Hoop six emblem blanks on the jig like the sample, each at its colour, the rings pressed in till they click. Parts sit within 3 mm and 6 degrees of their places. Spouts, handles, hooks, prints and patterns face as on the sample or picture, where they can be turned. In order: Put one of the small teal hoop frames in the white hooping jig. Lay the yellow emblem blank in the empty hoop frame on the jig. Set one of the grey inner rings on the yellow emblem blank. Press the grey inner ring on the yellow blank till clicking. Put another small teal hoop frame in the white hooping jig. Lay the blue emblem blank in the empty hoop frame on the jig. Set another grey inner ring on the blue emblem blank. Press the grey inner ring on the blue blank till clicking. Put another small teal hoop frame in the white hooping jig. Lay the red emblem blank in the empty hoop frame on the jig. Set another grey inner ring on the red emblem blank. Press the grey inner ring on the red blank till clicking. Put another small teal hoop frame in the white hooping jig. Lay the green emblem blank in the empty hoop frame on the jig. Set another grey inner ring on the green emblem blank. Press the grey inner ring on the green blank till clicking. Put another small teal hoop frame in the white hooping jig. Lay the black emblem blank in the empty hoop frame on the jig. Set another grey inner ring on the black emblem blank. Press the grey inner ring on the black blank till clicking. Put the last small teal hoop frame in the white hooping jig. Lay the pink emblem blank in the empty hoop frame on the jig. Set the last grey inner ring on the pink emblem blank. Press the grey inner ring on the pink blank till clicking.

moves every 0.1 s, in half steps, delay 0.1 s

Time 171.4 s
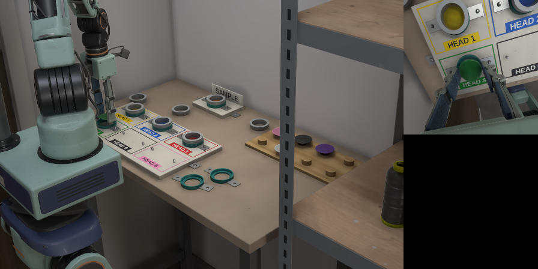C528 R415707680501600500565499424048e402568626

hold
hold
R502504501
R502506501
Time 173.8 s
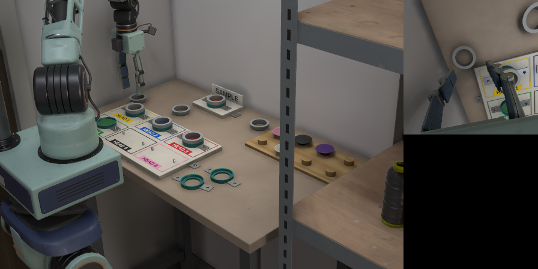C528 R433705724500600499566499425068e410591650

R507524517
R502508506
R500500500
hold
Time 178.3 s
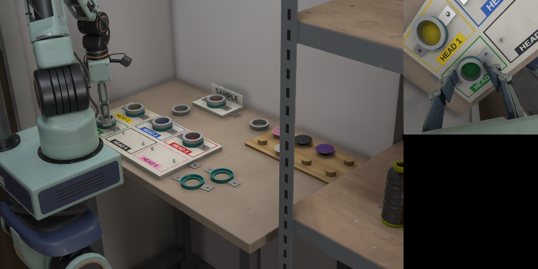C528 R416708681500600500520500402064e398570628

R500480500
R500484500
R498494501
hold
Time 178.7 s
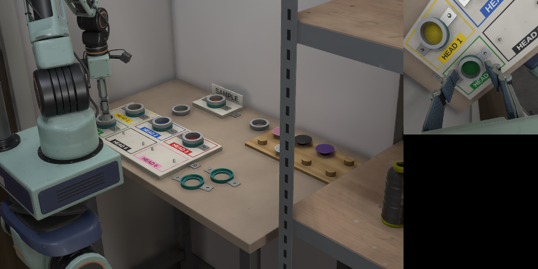C528 R416705681500600500520500402064e398569626

R500498500
R502498499500500500472
R500500500
hold
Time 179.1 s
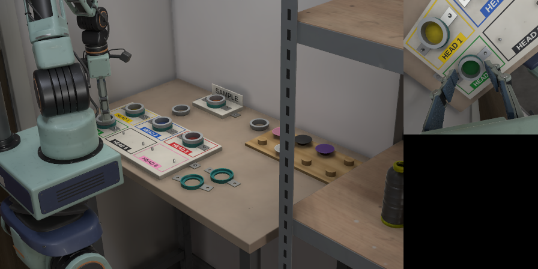C528 R416705681500600500520500402058e398569626

hold
hold
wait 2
R500506500
R500512500
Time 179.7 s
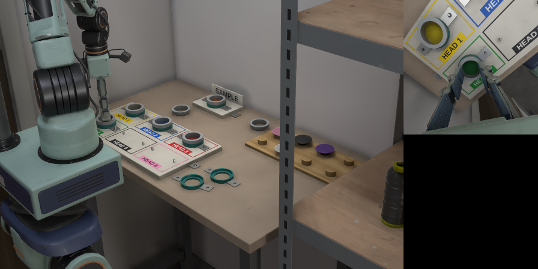C528 R416705681500600500520500402036e398569626

R500520500
R500528500
R500538500
R500544500
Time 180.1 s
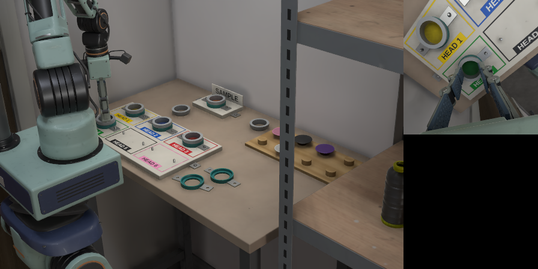C528 R416706681500600500520500402036e398569627

R502546499
hold
hold
R502522499
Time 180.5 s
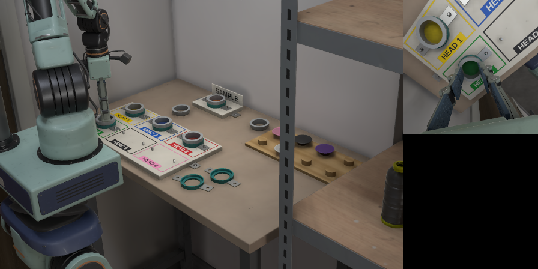C528 R416706681500600500520500402036e398570628

R503502497
R511486489500504500500
R526476474502510499535
R549478450502516499500
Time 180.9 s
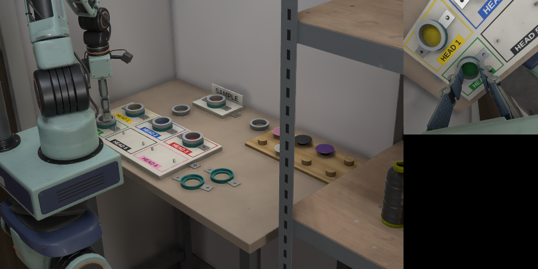C528 R417704679500600500518500402036e398569626

R568488430500522500500
R577494422500524500500e529476468
R576498420500524500500
R573500417498524499500
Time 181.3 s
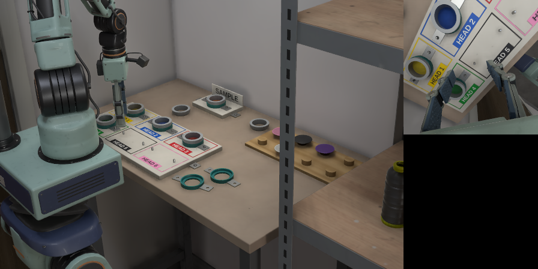C528 R432702664500600501502501400071e405563618

R575500414498524499500
R573500415499524498500
R571500415499524498500
R568500414498524499500
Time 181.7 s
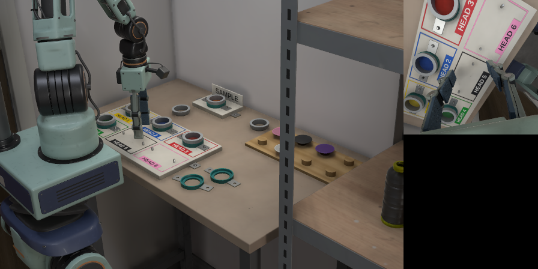C528 R448702645500600501483501401071e413559611

R568502414498524501500
R569502409498524501500
R569500407498526499500
R567500408498524499500
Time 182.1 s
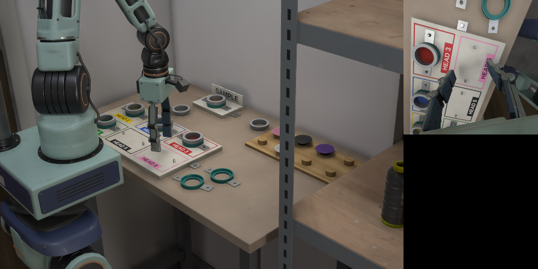C528 R462702626499600501466501406071e421557605

R564504407498524499500
R563512409498524499500e541508508
R558522412498524499500
R541534437498518499500
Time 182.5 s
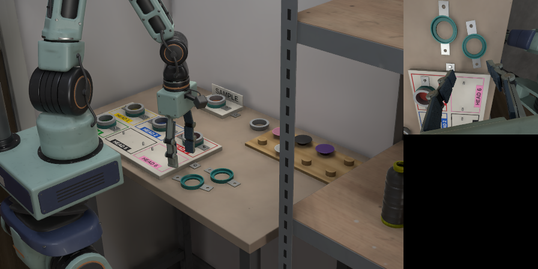C528 R475703606499600501449500414071e429558603

R523544463498512499500
R509530485498506499500
hold
R500500500
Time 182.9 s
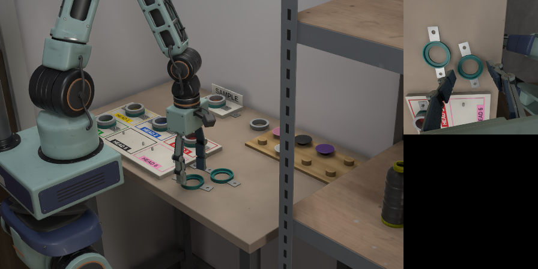C528 R480710599500600500442500419071e441562607

hold
R500502500
R501510502
R501520502500502500500
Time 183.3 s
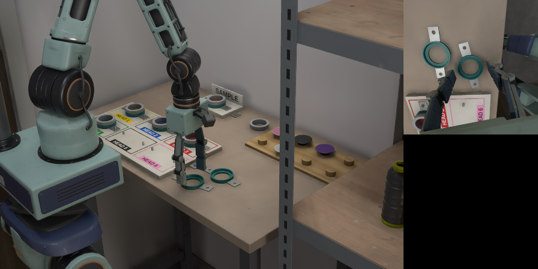C528 R480710599500600500442500418071e441562607

R502520501
R500516500
R500510500
hold
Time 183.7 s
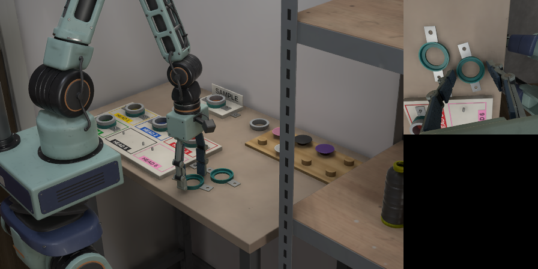C528 R480714599500600500441500419071e445564608

hold
R500500500500500500484
hold
hold
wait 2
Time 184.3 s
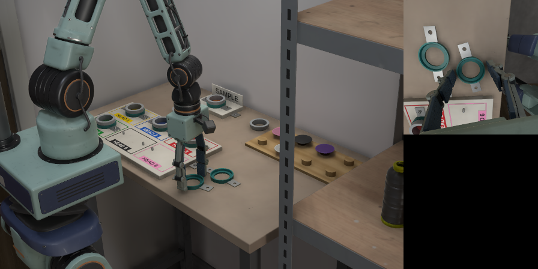C528 R480715600500600500442500419071e446564608

hold
hold
hold
R500496500
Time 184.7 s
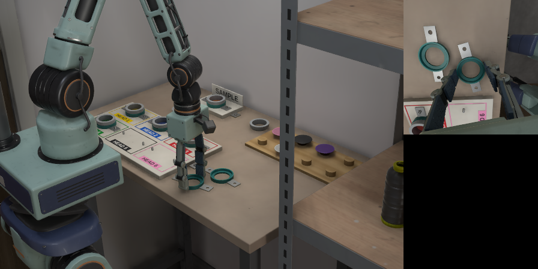C528 R480714600500600500442500419059e446564608

R499474502
R496450507502502499500
R483444529500504500500
R467452554500508500500
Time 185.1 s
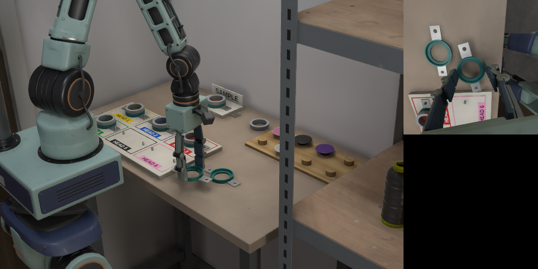C528 R480707601501600501441501420059e439561606

R453468574500508500500
R444484585500508500500
R442496588500510500500
R437498591502510501500
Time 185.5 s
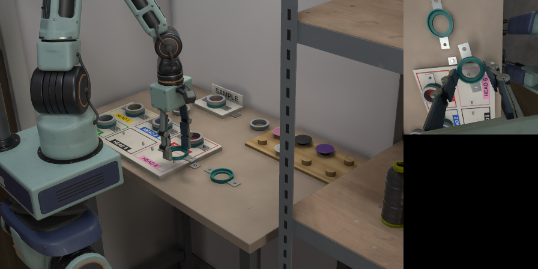C528 R469702617501600499436500423059e424558605

R436500585502510501500
R434500586502510501500
R432500586502510501500e451510525
R431500582502508501500e451512525
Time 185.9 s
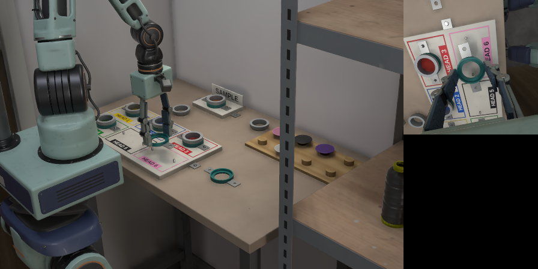C528 R455702636501600499430500428059e414558609

R430504580502508501500
R433512574502510501500
R446524556501508502500
R467530533
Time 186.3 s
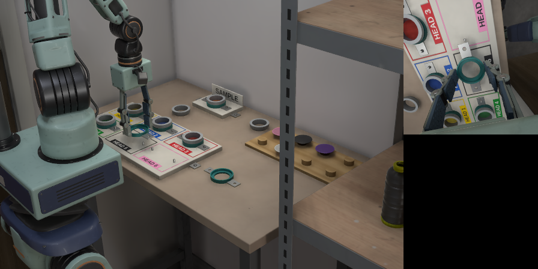C528 R441703652501600500426500433059e404562616

R486522516502502501500
hold
hold
hold
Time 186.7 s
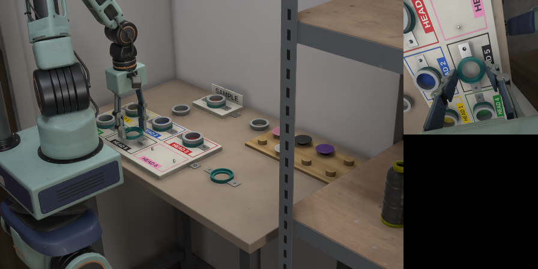C528 R438707655500600500425500434059e401565621

R502504501
R502510501
R500516500
R500518500
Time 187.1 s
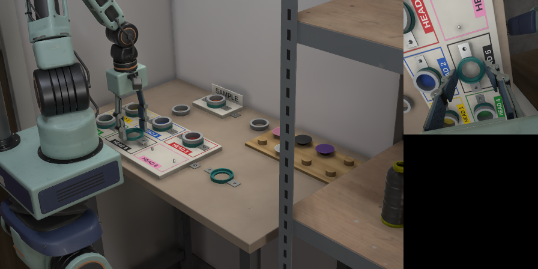C528 R438708655500600500425500434059e402565622

R500514500
R500508500500500500512
hold
hold
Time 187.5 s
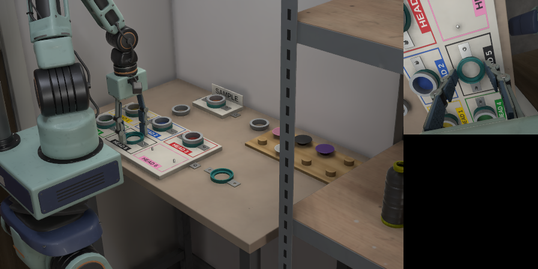C528 R438711655500600500425500434064e403567624

hold
R502496499
R510476499
R524458498500500500490
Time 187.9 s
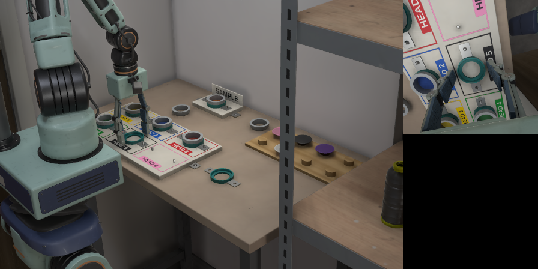C528 R438710655500600500425500434071e403567624

R556460493
R591472491
R610486487
R614496486
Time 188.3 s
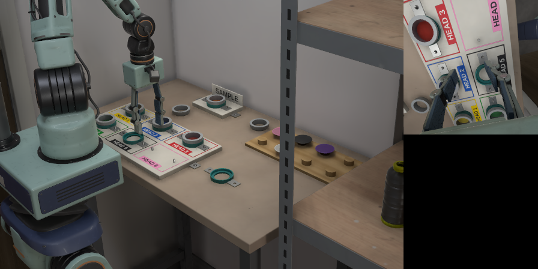C528 R453702654500600500425500434061e407564620

R612500487
R612500487
R612500487499500498500
R612502487
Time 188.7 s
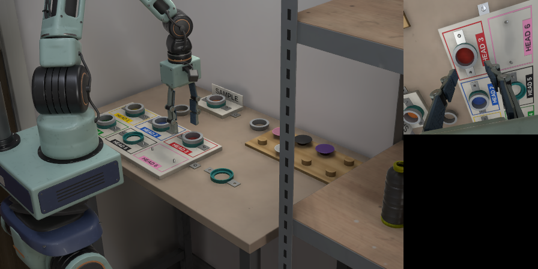C528 R478702650499600500425500434061e421568626

R612502487
R610500487e562536523
R612500487
R613500489
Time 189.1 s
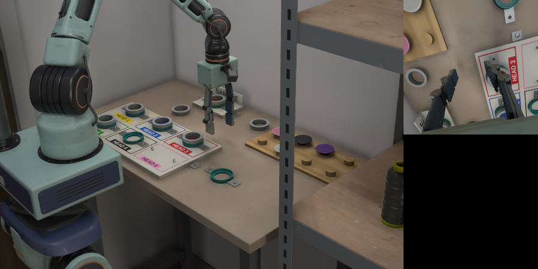C528 R502702648499600500425500434061e435575632

R612500487
R612500487
R613500489
R615500488
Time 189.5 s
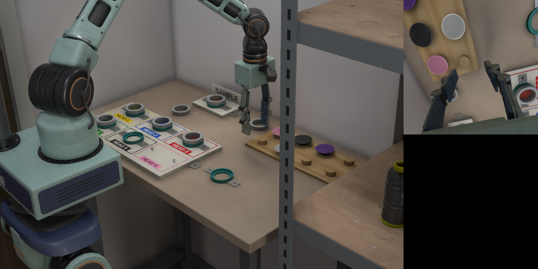C528 R527702645499600500425499434061e451585634

R612504487
R609508488
R584518490
R556524493
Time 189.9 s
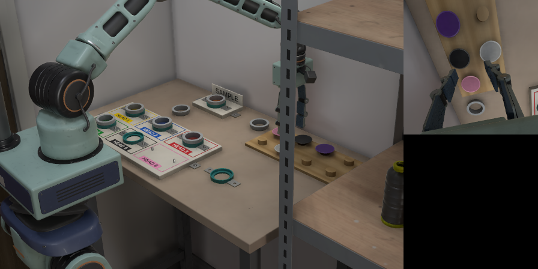C528 R551703642499600500425499434061e469598632

R525516500
R509506502
hold
hold
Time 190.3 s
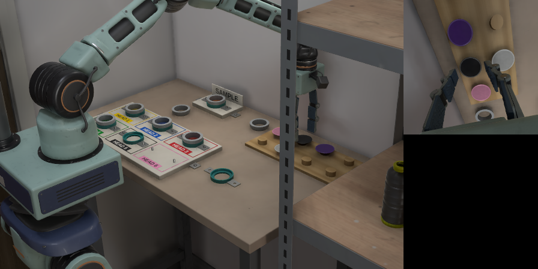C528 R556706641500600500425500434061e475604630

R501508502500498500500
R502516499
R502518499
R500512500
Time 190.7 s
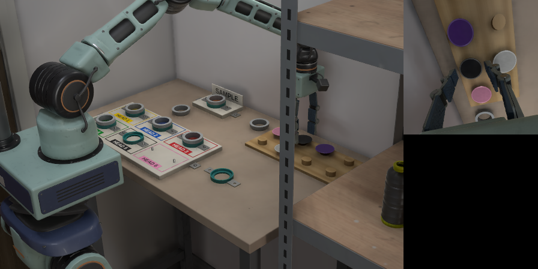C528 R556709641500600500425500434061e475605630

R500508500
hold
hold
R500500500500500500487
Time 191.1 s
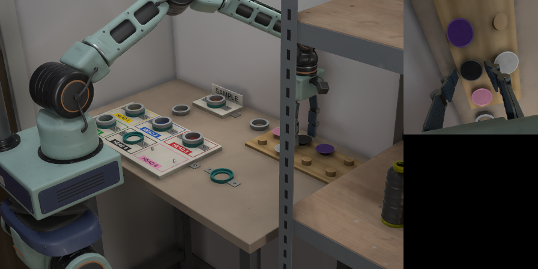C528 R556710641500600500425500434061e476606630

hold
hold
hold
hold
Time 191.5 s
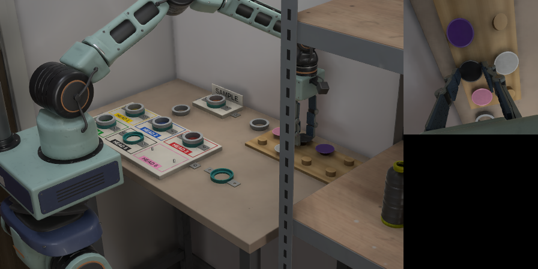C528 R556710641500600500425500434048e476606630

hold
hold
hold
hold
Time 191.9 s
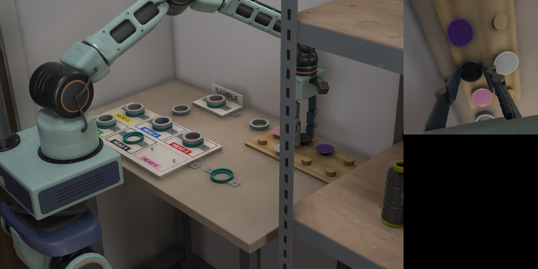C528 R556710641500600500425500434048e476606630

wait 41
R498496501
R492480502
R482462503
R452460505e452452515
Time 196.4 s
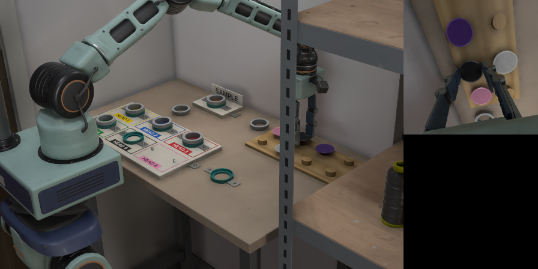C528 R555709642500600500425500434048e475605630

R419472507
R400484514
R395492511
R395498511498502501500
